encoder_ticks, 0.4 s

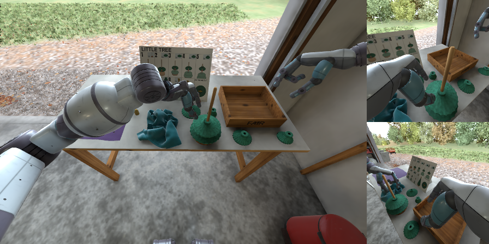R joints 96 85 -63 106 124 -60 -5, 618 -390 268, -23 47 -85, 88 47 2, 31, tips 21 23 153, 22 93 155, 9 54 93. L joints 79 39 -55 128 50 -72 69, 599 -57 169, -13 -48 -87, -96 27 0, 31, tips 22 -23 153, 22 -93 155, 9 -55 93. Torso joints 419. Base. Head 0 52. Camera 218 0 564, 62 0 -78, 0 -100 0
3144,3013,1332,3254,3455,1361,1996,31,21,23,153,22,93,155,9,54,93,2952,2489,1418,3510,2612,1234,2838,31,22,-23,153,22,-93,155,9,-55,93,419,0,0,2048,2048,2635

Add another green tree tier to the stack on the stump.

3146,3006,1335,3250,3448,1348,1985,31,21,22,153,22,93,155,9,54,93,2960,2501,1431,3400,2671,1298,2736,31,22,-23,153,21,-94,155,9,-55,93,419,0,0,2048,2047,2635
